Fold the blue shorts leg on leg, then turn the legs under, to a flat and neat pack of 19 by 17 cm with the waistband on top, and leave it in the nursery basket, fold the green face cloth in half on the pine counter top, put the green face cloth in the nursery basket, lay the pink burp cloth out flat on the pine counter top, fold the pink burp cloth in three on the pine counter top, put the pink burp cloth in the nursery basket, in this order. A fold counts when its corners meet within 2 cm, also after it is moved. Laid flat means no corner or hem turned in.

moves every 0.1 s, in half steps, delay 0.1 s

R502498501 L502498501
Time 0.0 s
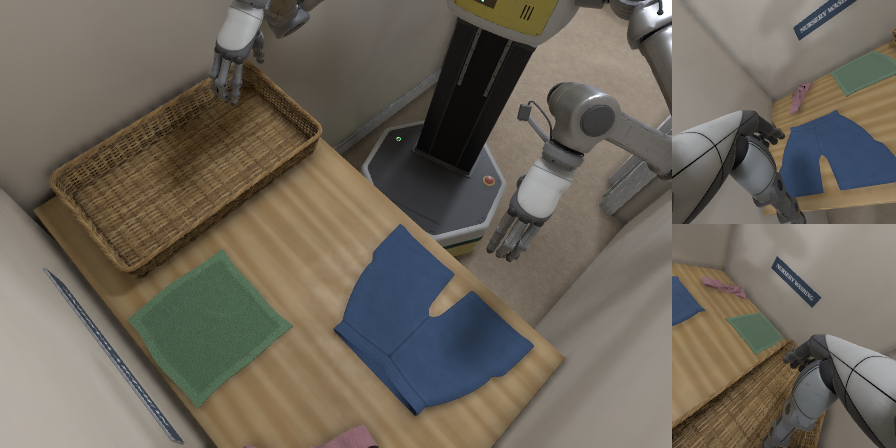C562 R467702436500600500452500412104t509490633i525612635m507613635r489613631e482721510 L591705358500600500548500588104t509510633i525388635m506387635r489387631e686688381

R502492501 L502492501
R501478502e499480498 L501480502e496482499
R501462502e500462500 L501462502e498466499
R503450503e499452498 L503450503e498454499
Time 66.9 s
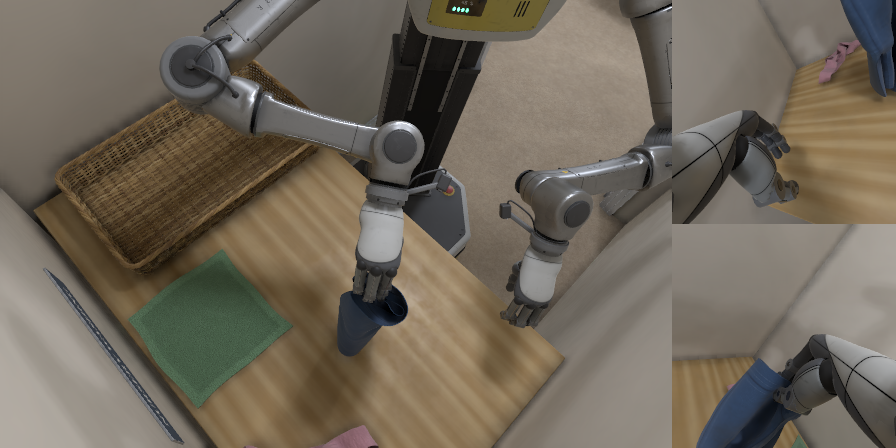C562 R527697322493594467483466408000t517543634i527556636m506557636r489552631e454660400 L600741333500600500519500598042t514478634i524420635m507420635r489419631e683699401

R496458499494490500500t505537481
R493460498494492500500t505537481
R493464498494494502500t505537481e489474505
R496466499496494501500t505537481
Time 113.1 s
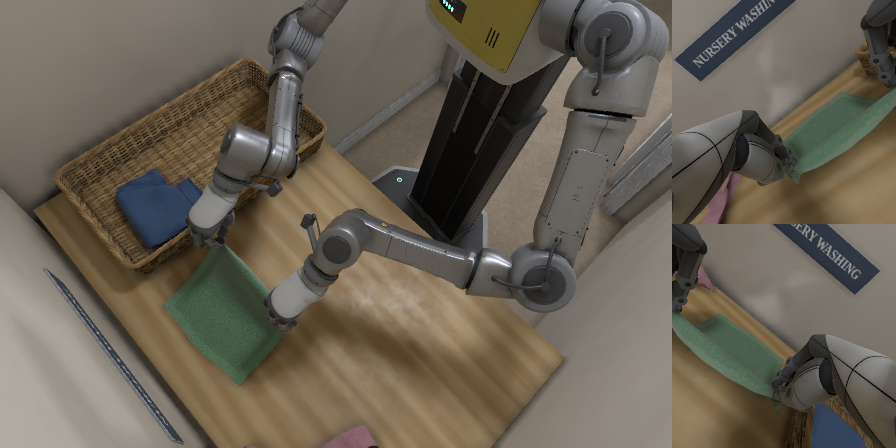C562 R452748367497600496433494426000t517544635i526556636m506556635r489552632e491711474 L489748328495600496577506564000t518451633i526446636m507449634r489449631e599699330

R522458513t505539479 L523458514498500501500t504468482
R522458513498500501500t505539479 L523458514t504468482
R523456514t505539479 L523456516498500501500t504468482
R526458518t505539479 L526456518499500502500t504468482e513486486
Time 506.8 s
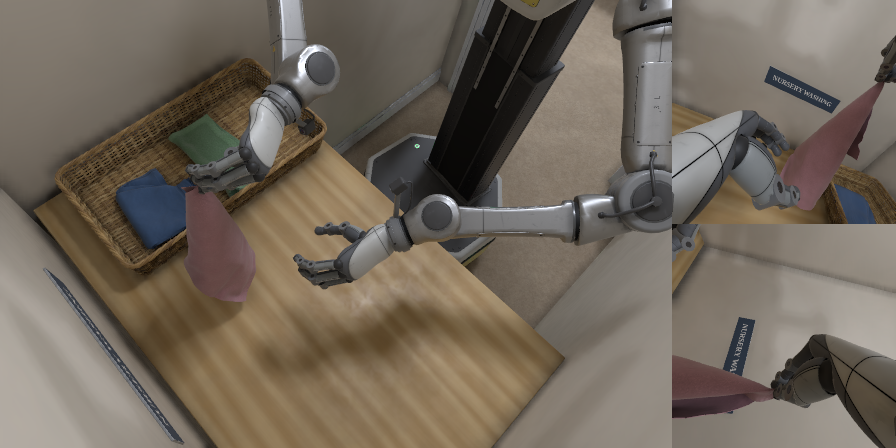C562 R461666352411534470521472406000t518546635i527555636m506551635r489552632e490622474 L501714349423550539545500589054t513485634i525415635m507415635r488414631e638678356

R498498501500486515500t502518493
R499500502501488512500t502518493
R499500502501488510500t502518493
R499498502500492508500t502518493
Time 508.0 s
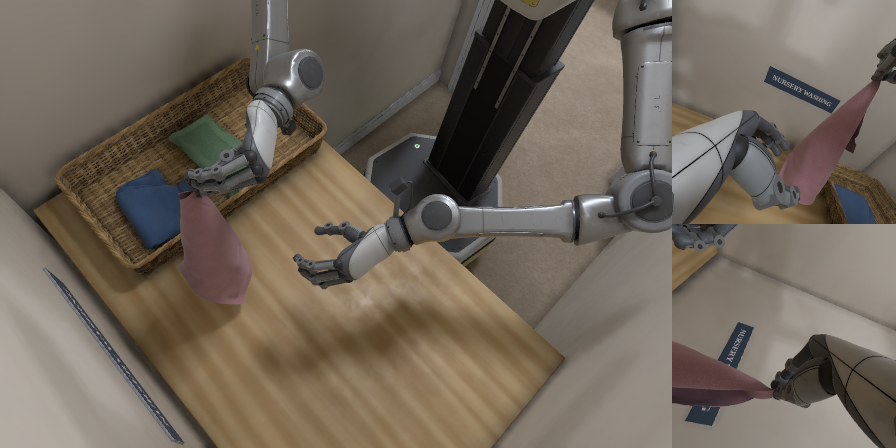C562 R460666351412521458538478410000t518546635i527555636m506551635r489552632e488625476 L501714349423550539545500589054t513485634i525415635m507415635r488414631e638678356

Rt502518493
Rt502518493
Rt502518493
Rt502518493
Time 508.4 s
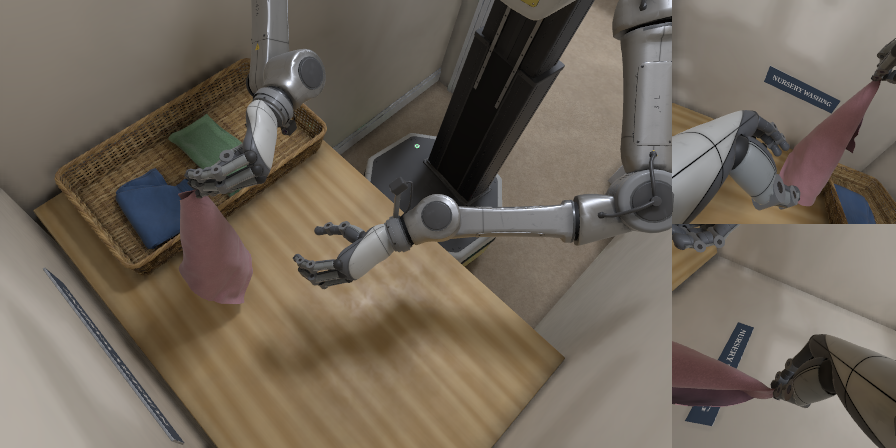C562 R460666351412521458538478410000t518546635i527555636m506551635r489552632e488625476 L501714349423550539545500589054t513485634i525415635m507415635r488414631e638678356

Rt502518493
Rt502518493
Rt502518493
Rt502518493
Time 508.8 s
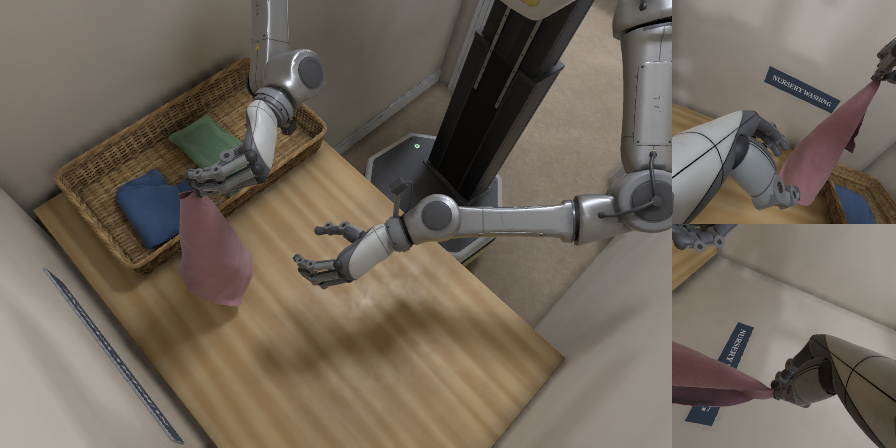C562 R460666351412521458538478410000t518546635i527555636m506551635r489552632e488625476 L501714349423550539545500589054t513485634i525415635m507415635r488414631e638678356

Rt502518493
Rt502518493
Rt502518493
Rt502518493
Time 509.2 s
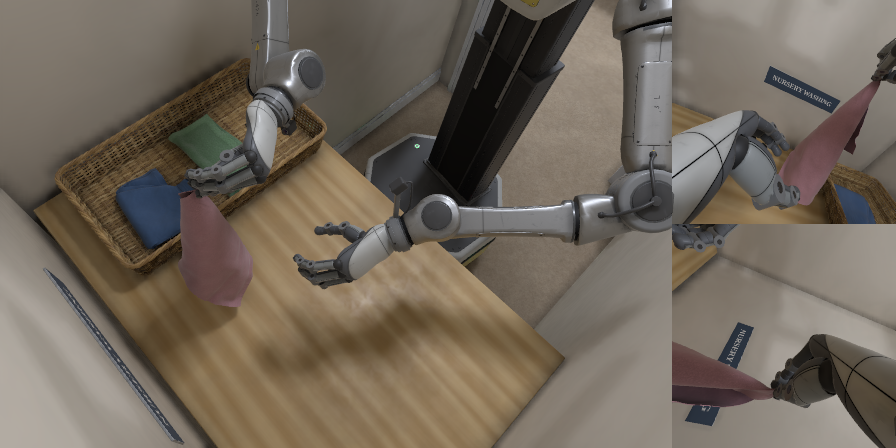C562 R460666351412521458538478410000t518546635i527555636m506551635r489552632e488625476 L501714349423550539545500589054t513485634i525415635m507415635r488414631e638678356

Rt502518493
Rt502518493
Rt502518493
Rt502518493
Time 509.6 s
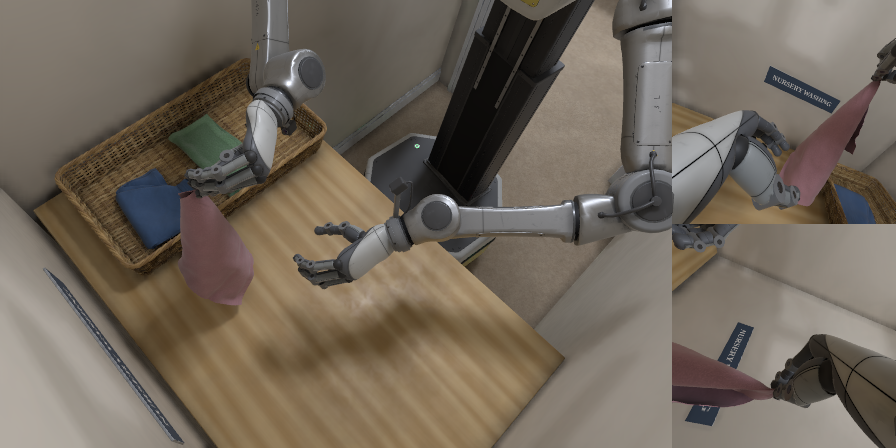C562 R460666351412521458538478410000t518546635i527555636m506551635r489552632e488625476 L501714349423550539545500589054t513485634i525415635m507415635r488414631e638678356

Rt502518493
Rt502518493
Rt502518493
Rt502518493
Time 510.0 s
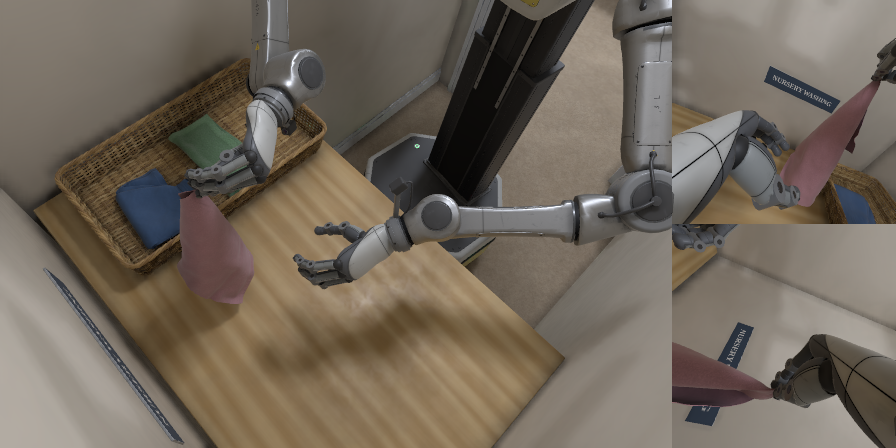C562 R460666351412521458538478410000t518546635i527555636m506551635r489552632e488625476 L501714349423550539545500589054t513485634i525415635m507415635r488414631e638678356

Rt502518493
Rt502518493
Rt502518493
Rt502518493
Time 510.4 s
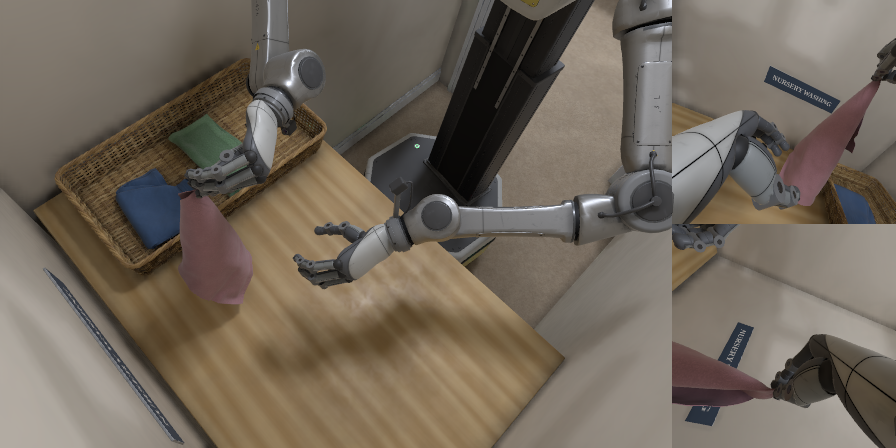C562 R460666351412521458538478410000t518546635i527555636m506551635r489552632e488625476 L501714349423550539545500589054t513485634i525415635m507415635r488414631e638678356

Rt502518493
Rt502518493
Rt502518493
Rt502518493
R501498504500502500500t502518493 L502496506500498500500t500497500i500503500m500503500r500503500
R503498503499504498500t502518493 L501494510500494500500t501495500i500505500m500505500r500505500
R505496505499506498500t502518493 L500492516498492501500m500505500r500505500
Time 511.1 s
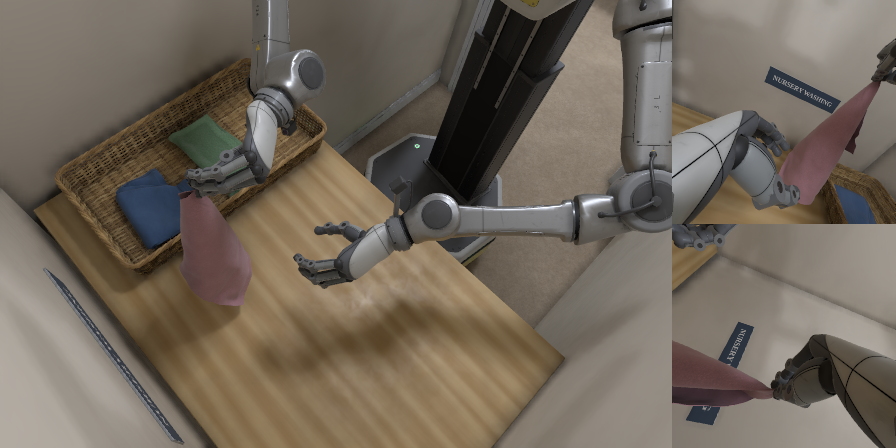C562 R460667351411521459537478410000t518546635i527555636m506551635r489552632e488625476 L501713349422550538544499590051t513483634i525416635m507416635r488416631e639678356

R504496505499508498500t502518493 L501492518498492501500t501496500i500504500m500505500r500505500
R503496503501510498500t502518493 L500490521500492500500t501496500i500504500m500504500r500505500e491504505
R505496503501510496500t502518493 L500490521501490502500i500504500r500503500e489504505
R505496503499512496500t502518493 L498488523501488502500t500499500i501500500e490512509
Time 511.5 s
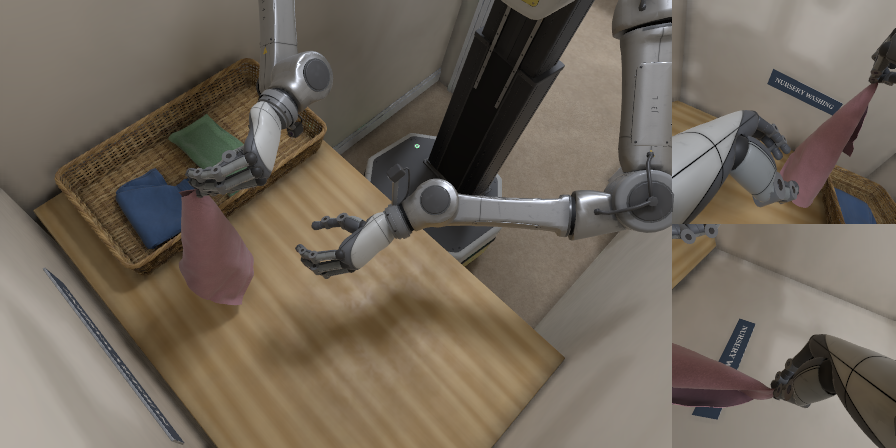C562 R460666351410523464531477408000t518546635i527555636m506551635r489552632e490625474 L501712352420550533538500593039t514478634i524422635m507422635r488422631e638679357

R505498503499512496500t502518493 L499490525500488500500t500494499i500503499m500503499e489522513
R503496503501512498500t502518493 L497486526500488500500t500498500i500501500m500501500e486528516
R505496503501512498500t502518493 L498486523500488500500t500496500i500502500m500501500e485530521
R505496503501514496500t502518493 L497488526500486500500t500501501i500499501m500499501
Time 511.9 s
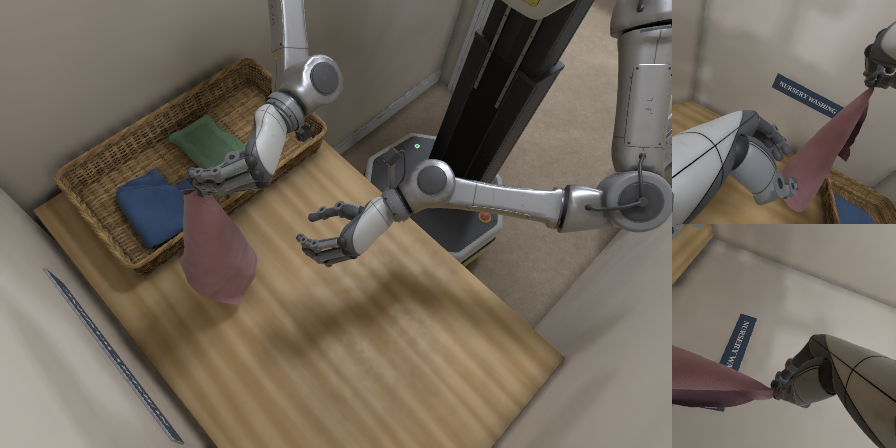C562 R461666351407526472522477405000t518547635i527555636m506551635r489552632e492624471 L500710356417550526529500596034t515474634i525424635m507424635r488423631e637683360

R505496503501516496500t502518493 L497488526501486502500m500499500
R505498503501514496500t502518493 L493488527501486502500
R505496503499514496500t502518493e521500478 L492486525500486500500
R503496503499516496500t502518493 L490486524498486501500
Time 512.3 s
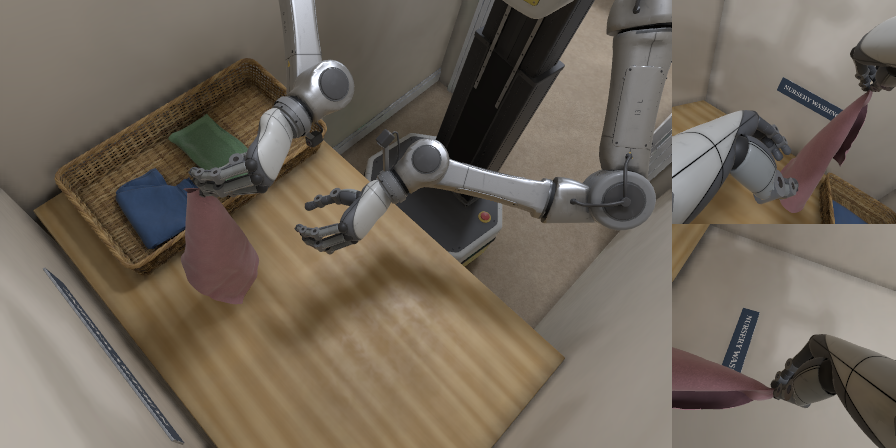C562 R462666351406529482511477403000t518547635i527555636m506551635r489552632e495624468 L499708361415549517519499598035t514475635i525423636m507423635r488423631e634689364

R505496503501516496500t502518493 L490486524498486501500
R507498502501514496500t502518493 L489486522501484502500
R505496503501514496500t502518493 L489486522501484502500e463514516
R505496505501514496500t502518493 L487486522500486500500
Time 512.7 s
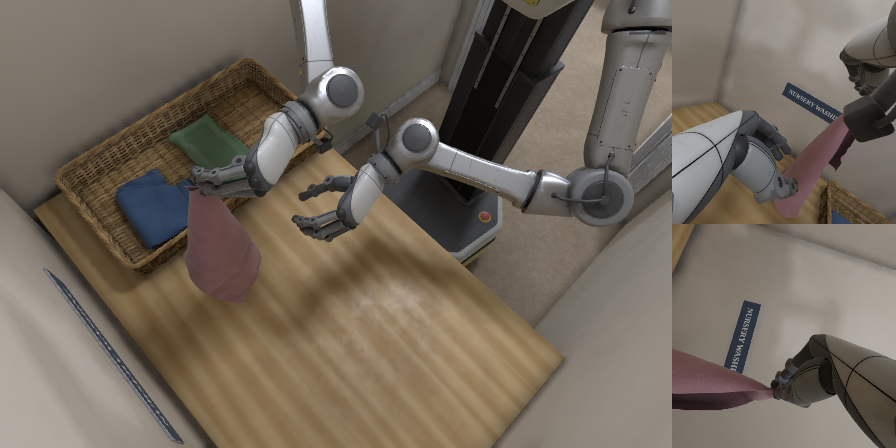C562 R462666351406532492500477403000t518547635i527555636m506551635r489552632e499624464 L497705364413548507508500600035t514475635i525423636m507423635r488423631e628693368

R504496505501514496500t502518493 L487486520500486500500
R503496503501514496500t502518493 L488490518500488500500
R505496503499514496500t502518493 L490492515498492501500
R505496503499510498500t502518493 L494494510498494501500
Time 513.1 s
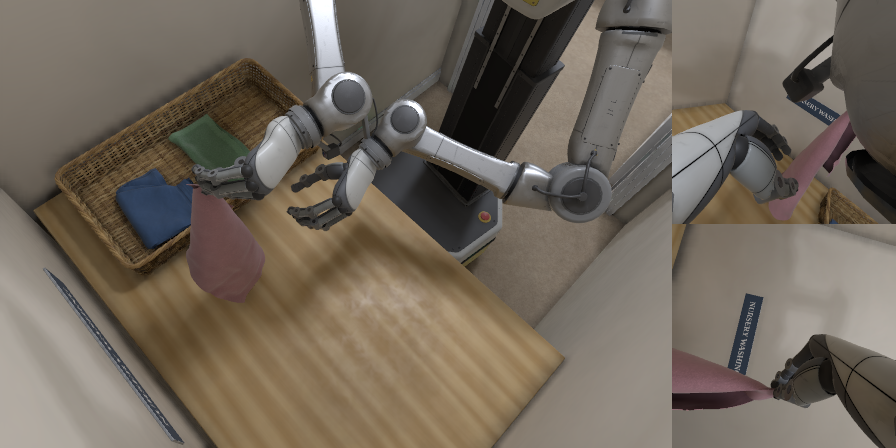C562 R463666352407536503489478403000t518547635i527555636m506551635r489552632e503625460 L494703367413548499499500600035t514475635i525423636m507423635r488423631e621695371

Rt502518493
Rt502518493 L501496504
Rt502518493
Rt502518493
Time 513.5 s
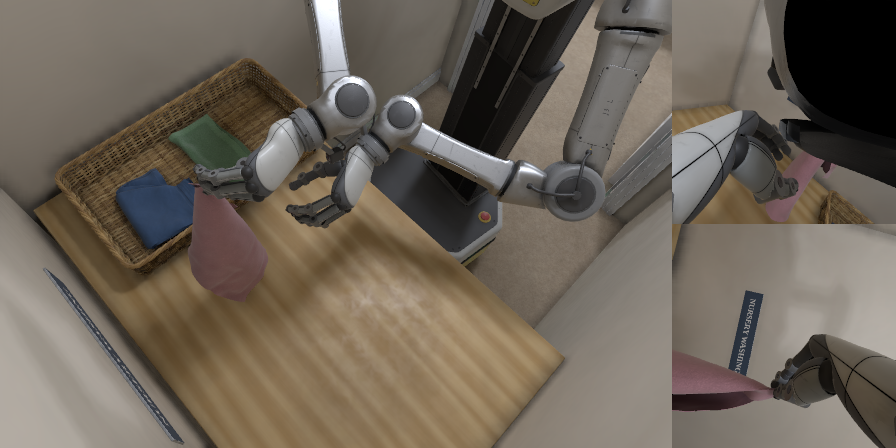C562 R463666352407536505486478403000t518547635i527555636m506551635r489552632e505626459 L494703368412548497497500600035t514475635i525423636m507423635r488423631e619696372

Rt502518493
Rt502518493
Rt502518493
Rt502518493
Rt502518493
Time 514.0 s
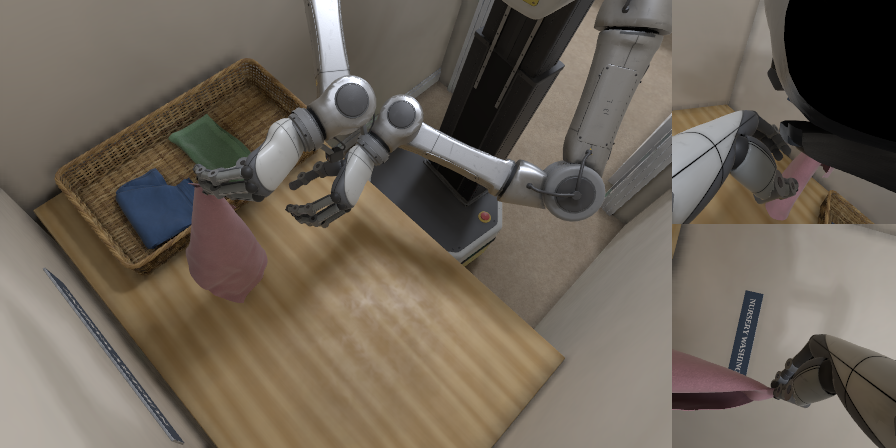C562 R463666352407536505486478403000t518547635i527555636m506551635r489552632e505626459 L494703368412548497497500600035t514475635i525423636m507423635r488423631e619696372

Rt502518493
Rt502518493 Lt500497500i500502500m500501500r500501500
Rt502518493 L497502505501498502500t501496500i500505500m500504500r500505500
Rt502518493 L492506508t501494499i500503499m500502500
Rt502518493 L488508510500496500500t500499500i500502500r500501500
Rt502518493 L486510510500494500500t500499500i500501500m500501500r500501500
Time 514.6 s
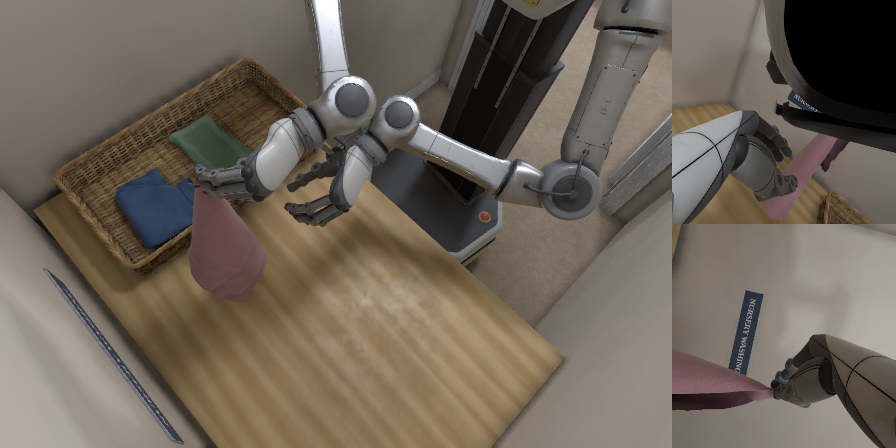C562 R463666352407536505486478403000t518547635i527555636m506551635r489552632e505626459 L492704368412548497496500600027t515470634i525427635m507426635r488427631e618697373

Rt502518493 L484510511501494502500t500494498i500504499m500502499
Rt502518493 L484510511501494502500t500501500i500501500m500502500r500501500e476516525
Rt502518493 L482510509498494501500t500502500i500499500e476520532
Rt502518493 L482510509500494500500e474520534
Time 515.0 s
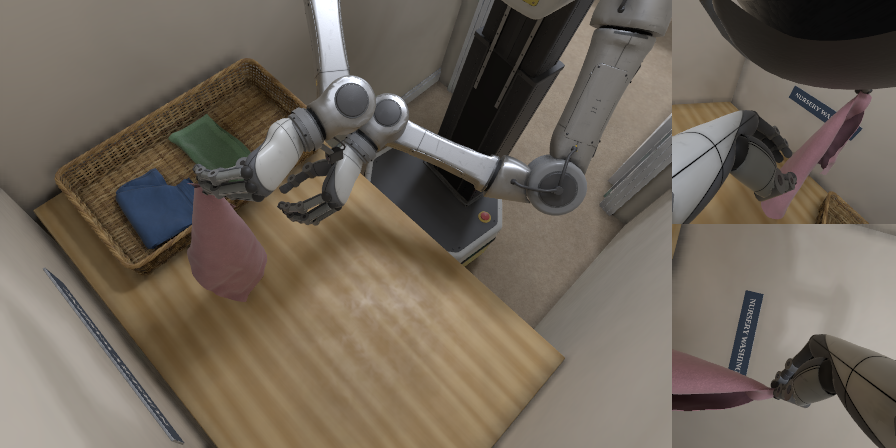C562 R463666352407536505486478403000t518547635i527555636m506551635r489552632e505626459 L489706370412547493492499600024t515469634i525429635m507428635r489427631e614700377

Rt502518493 L480506510500494500500
Rt502518493 L478504510500492500500
Rt502518493 L475502507498492501500
Rt502518493 L473502507500492500500
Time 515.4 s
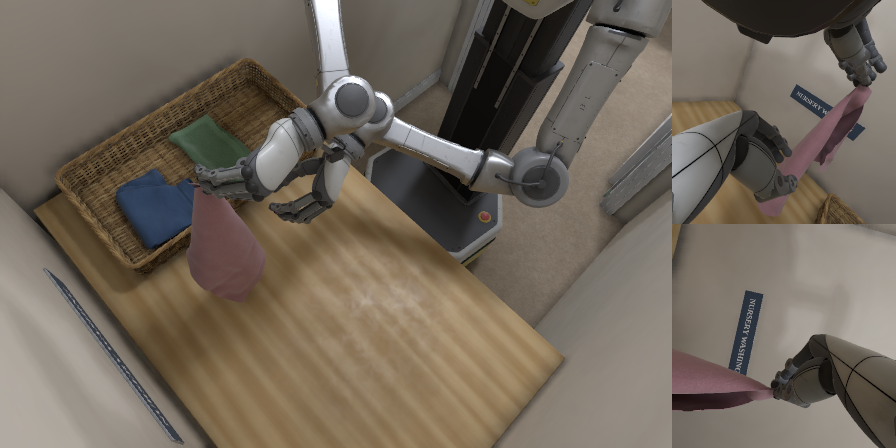C562 R463666352407536505486478403000t518547635i527555636m506551635r489552632e505626459 L484708371412547488487499599027t515471634i525428635m507428635r489427631e609703383

Rt502518493 L472502506500494500500
Rt502518493 L470500504500494500500
Rt502518493 L470500504500494500500
Rt502518493 L471500502500494500500
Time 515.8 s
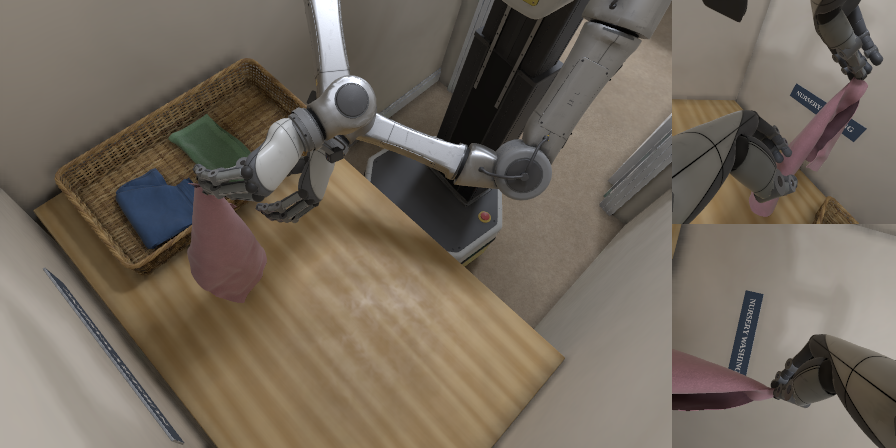C562 R463666352407536505486478403000t518547635i527555636m506551635r489552632e505626459 L478709371413547484482499598027t515471634i525428635m507428635r489427631e601703387

Rt502518493 L473498501e467486507
Rt502518493 L473498499e469484502
Rt502518493 L474498497e472486504
Rt502518493 L476498496e474488505
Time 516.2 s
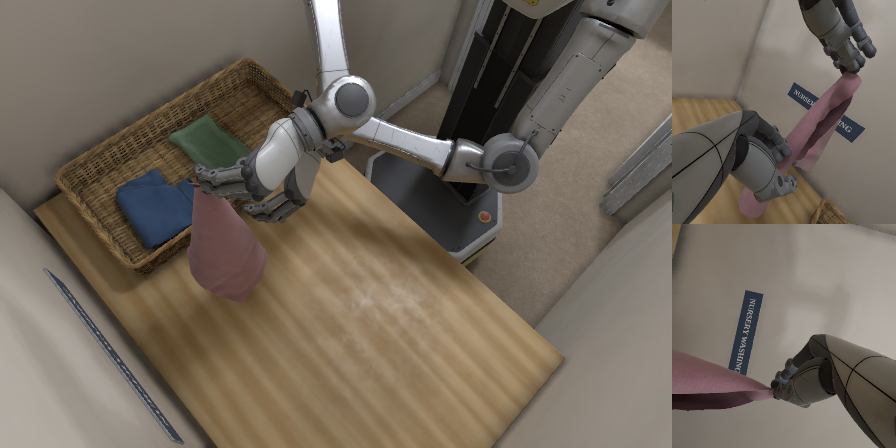C562 R463666352407536505486478403000t518547635i527555636m506551635r489552632e505626459 L472709370413547482480499598027t515471634i525428635m507428635r489427631e595700389

Rt502518493 L476496496e474486505
Rt502518493 L476496496e474486505
Rt502518493 L480498495e476488504
Rt502518493 L480498495e478488504
